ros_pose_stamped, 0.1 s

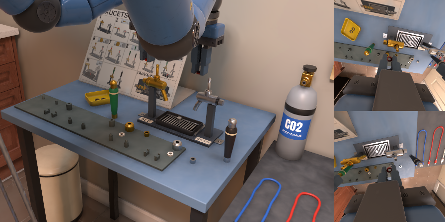R 621 -67 1053, 0 0 -100, 1 -100 0, 15. L 620 101 1052, 0 0 -100, 0 -100 0, 15. Base. Camera -143 -435 1360, 76 46 -46, 54 -84 4
right_pose: {position: {x: 0.6213, y: -0.0674, z: 1.0526}, orientation: {x: -1.000, y: -0.003, z: 0.001, w: 0.001}}
right_gripper: {position: 0.0147}
left_pose: {position: {x: 0.6201, y: 0.1009, z: 1.0522}, orientation: {x: -1.000, y: 0.001, z: 0.002, w: 0.001}}
left_gripper: {position: 0.0147}
base: {forward: 0.0000, left: 0.0000, turn_left: 0.000}

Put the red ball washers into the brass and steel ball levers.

right_pose: {position: {x: 0.6362, y: -0.0839, z: 1.0619}, orientation: {x: -1.000, y: -0.003, z: 0.000, w: -0.001}}
right_gripper: {position: 0.0000}
left_pose: {position: {x: 0.6343, y: 0.0859, z: 1.0617}, orientation: {x: -1.000, y: 0.001, z: 0.000, w: 0.000}}
left_gripper: {position: 0.0000}
base: {forward: 0.0000, left: 0.0001, turn_left: 0.000}
